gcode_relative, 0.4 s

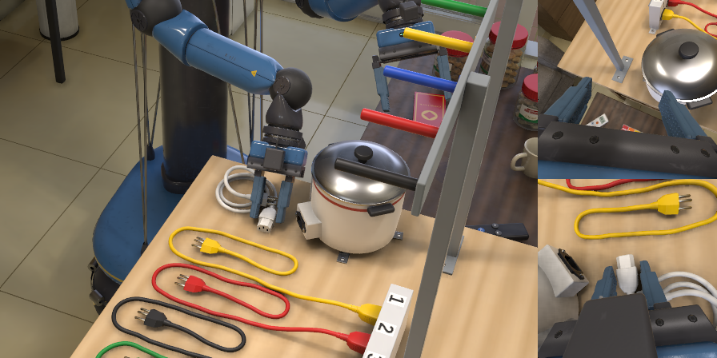R 569 27 19, 59 -28 -76, -45 -89 -2, 36. L 540 282 219, 72 3 -70, -27 -91 -31, 94. Camera 1685 -262 1094, -73 19 -65, 21 98 4

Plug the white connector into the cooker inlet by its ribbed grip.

T1 G91 G1 X-0.1 Y0.6 Z0.5 A0.2 B0.3 C0.1 S0.0
